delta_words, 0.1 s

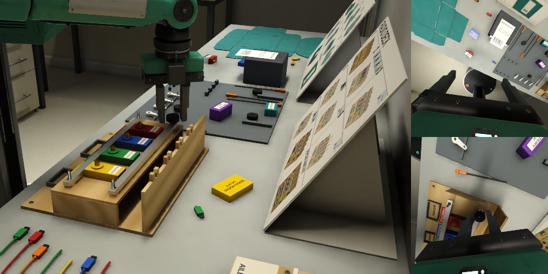R -53 354 840, 1 100 0, 97 -1 25, 32. L 35 112 1409, 0 100 0, 0 0 -100, 110. Base. Camera 431, 1 43 90, 100 -3 0

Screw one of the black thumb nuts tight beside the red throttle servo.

R near 1 ccw 30 L right 0 tipaway 0 B500500500
